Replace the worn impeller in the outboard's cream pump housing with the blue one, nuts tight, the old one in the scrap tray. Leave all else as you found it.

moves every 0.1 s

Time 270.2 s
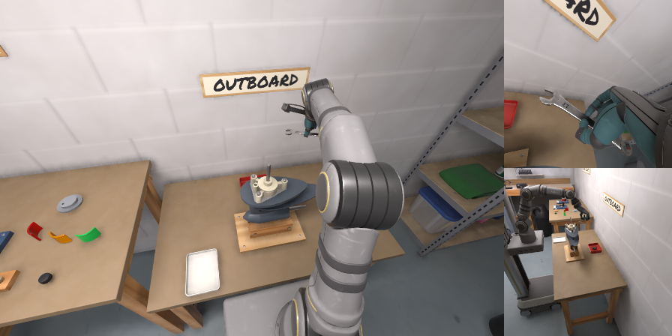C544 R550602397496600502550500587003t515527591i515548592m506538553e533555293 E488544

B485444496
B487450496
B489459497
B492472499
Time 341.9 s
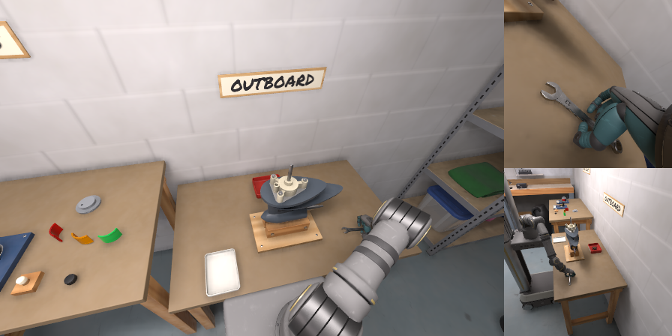C544 R621706365500600500503500600012t514522590i514557592m506536558e582599310 E488544

R499501500m500500504
R499503500
R499503499
R499503499
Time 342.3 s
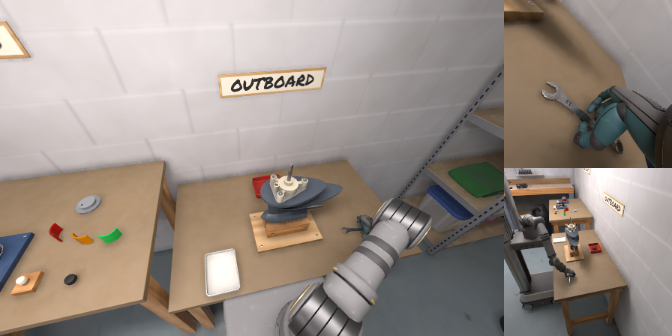C544 R621707365500600500503500600012t514522591i514557592m506536562e582600310 E488544

hold
Ri500499500
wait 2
Rt500503500i500497501
Rt500505500i500496501
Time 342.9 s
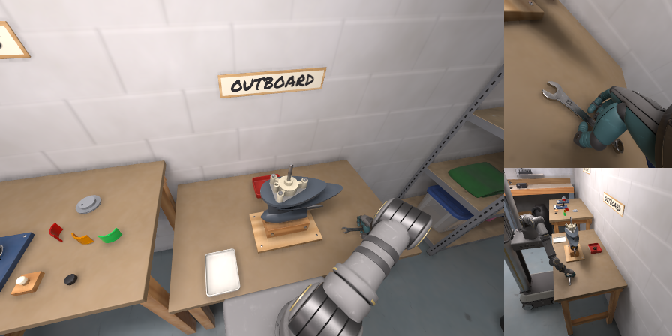C544 R621707365500600500503500600010t514523591i514555591m506536562e583600310 E488544

Ri500496501
Ri500495500
Ri500495500
Rt500501500
